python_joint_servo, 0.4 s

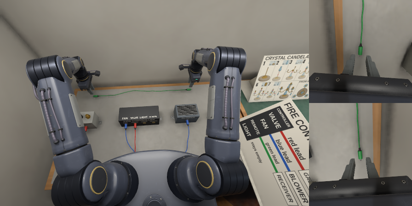R joints -1 62 -21 62 -2 55 82, 614 -286 872, 0 0 -100, 100 0 0, 27. L joints 6 60 -24 61 1 55 72, 598 365 872, 0 0 -100, -100 0 0, 27. Torso joints 574. Base. Head -4 58. Camera 43 -4 1573, 52 -4 -85, -7 -100 0
right.servo_j([-0.013, 1.076, -0.359, 1.082, -0.034, 0.952, 1.437])
right.gripper.move(0.027)
left.servo_j([0.097, 1.042, -0.413, 1.068, 0.021, 0.958, 1.262])
left.gripper.move(0.027)
torso.move(0.574)
base.move(0.000, 0.000, 0.000)
head.move(-0.068, 1.014)

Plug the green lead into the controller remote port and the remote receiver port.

right.servo_j([0.019, 1.153, -0.355, 1.063, -0.024, 0.890, 1.437])
left.servo_j([0.123, 1.129, -0.408, 1.033, 0.034, 0.914, 1.280])
head.move(-0.066, 1.012)
